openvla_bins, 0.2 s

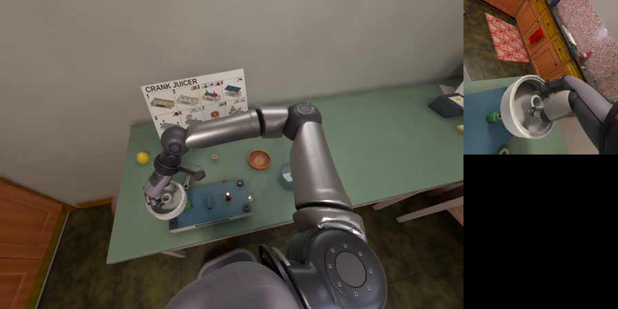R -194 129 492, 0 57 82, -75 55 -38, 21, tips 13 22 104, 21 56 105, 5 56 105, -8 36 47. Base. Head -22 55. Camera 635, 0 -57 -82

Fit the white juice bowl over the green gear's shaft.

148 127 133 128 128 128 19 128 128 128 128 128 128 128 128 128 128 128 128 128 128 128 128 128
